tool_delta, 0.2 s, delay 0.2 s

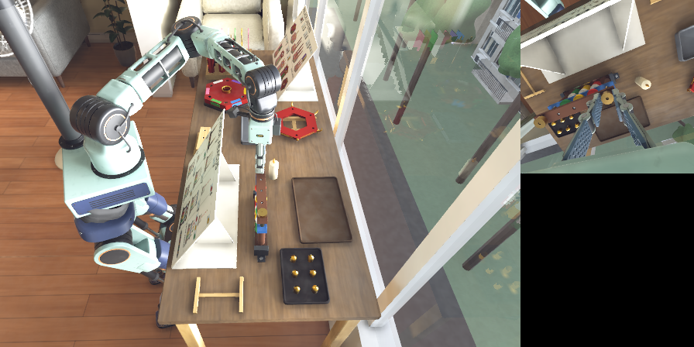R 15 714 664, 0 100 0, 9 0 100, 26. Base. Camera 921, 2 75 66, 100 -2 0

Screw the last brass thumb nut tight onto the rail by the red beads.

R500500501500500575515 B500500500
